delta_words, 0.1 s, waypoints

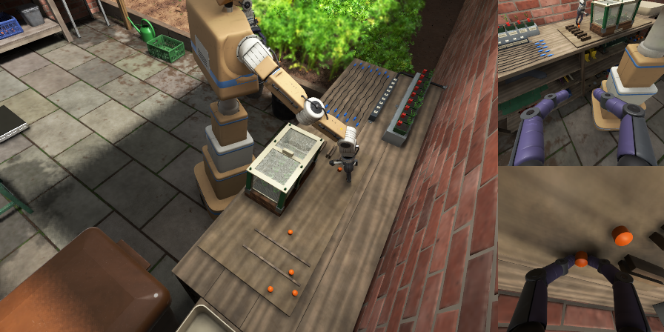R 559 1044 750, 34 94 -7, 21 0 98, 15, tips 0 -16 146, 0 16 146. L 107 833 1652, 37 51 -77, -90 0 -44, 38, tips 0 28 146, 0 -27 146. Base. Camera 1073, 3 79 61, 100 -4 0

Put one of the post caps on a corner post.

R right 0 tipaway 1 close 15t500505499i500493498 L right 0 tipaway 0 open 1t500501499i500500501 B500501500
